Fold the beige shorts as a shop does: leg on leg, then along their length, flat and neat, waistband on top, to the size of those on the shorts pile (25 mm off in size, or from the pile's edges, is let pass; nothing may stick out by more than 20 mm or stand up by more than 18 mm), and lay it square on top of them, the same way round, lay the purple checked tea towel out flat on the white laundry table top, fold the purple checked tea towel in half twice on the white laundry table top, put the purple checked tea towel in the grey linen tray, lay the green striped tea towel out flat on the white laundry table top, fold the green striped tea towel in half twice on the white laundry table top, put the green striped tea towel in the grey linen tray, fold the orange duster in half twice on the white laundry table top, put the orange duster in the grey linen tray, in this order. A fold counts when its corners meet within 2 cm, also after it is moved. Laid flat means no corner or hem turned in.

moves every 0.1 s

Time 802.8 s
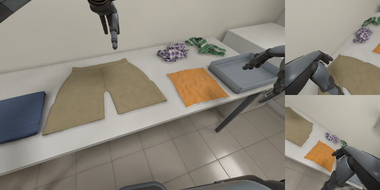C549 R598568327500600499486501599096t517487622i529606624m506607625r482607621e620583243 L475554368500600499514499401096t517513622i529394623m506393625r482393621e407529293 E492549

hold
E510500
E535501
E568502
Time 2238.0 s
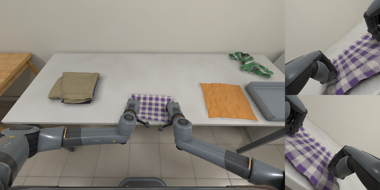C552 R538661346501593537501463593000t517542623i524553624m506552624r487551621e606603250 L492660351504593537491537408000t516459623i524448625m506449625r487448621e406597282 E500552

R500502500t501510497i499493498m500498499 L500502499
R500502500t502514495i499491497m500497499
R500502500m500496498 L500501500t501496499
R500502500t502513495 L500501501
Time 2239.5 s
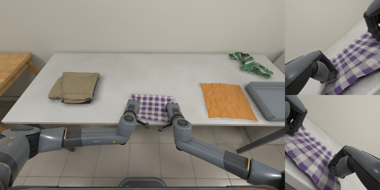C552 R538662346501593538501462593000t516545622i524553625m506552624r487548621e605604249 L492661351504593537491537408000t516457623i524448625m506449624r487452621e407598281 E500552

R500502493 L500502492500499500500
R500502491500499500500 L500501488500498500500
R500502489500498500500 L500501486
R500502487 L501502485500498500500
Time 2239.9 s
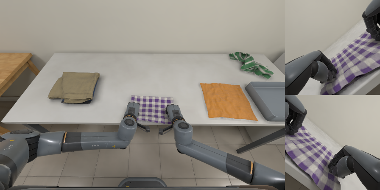C552 R538662342500592538499462592000t516545622i524553625m506552624r487548621e606603247 L492662346503593537493537408000t516457623i524448625m506449624r487452621e406600279 E500552

R500502487499498500500 L500502485
R501502487499498500500 L500501484500498500500
R501502487500498500500 L500502484
R500502488500498500500 L500502485500498500500
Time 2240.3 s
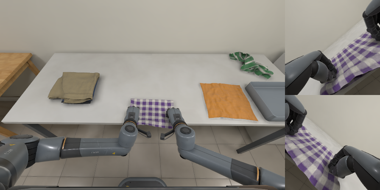C552 R538662337499593538496462592000t516545622i524553625m506552624r487548621e608602243 L492662339502593538496538407000t516456623i524448625m506449624r487452621e406602276 E500552

R500502490 L500501486
R500502491500499500500 L500502489
R500502494500499500500 L500502493499499501500
R500502496 L500502496
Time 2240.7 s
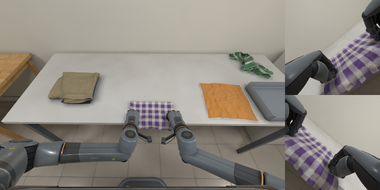C552 R538662333498592538495462592000t516545622i524553625m506552624r487548621e609601241 L492662334501593537497537407000t516456623i524448625m506449624r487452621e406603274 E500552

L500502498500500500500
hold
hold
hold
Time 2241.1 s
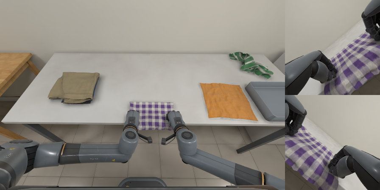C552 R538662333498592538495462592000t516545622i524553625m506552624r487548621e609601241 L492662334501593538498538407000t516456623i524448625m506449624r487452621e406603273 E500552

hold
hold
hold
hold
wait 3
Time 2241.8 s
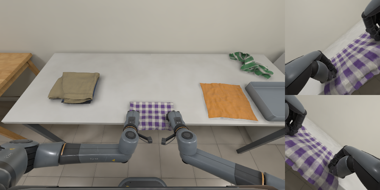C552 R538662333498592538495462592000t516545622i524553625m506552624r487548621e609601241 L492662334501593538498538407000t516456623i524448625m506449624r487452621e406603273 E500552

R502495498 L499494499500501500500t503488495i499509496m500504498
R503488497501499500500t502505498i500494498m500499499r500503500 L499486497502502500500t502493498i500506498m500502499r500498500
R503481496503499500500t501495500i500503499m500505500r499510501 L498480496503503500500t501504500i500495500m500494500r499490501
R504478494504500501500t501494501i500503500m500504501r499507500 L498478493504504500500t501505501i500497500m500496500r499493500e489490501
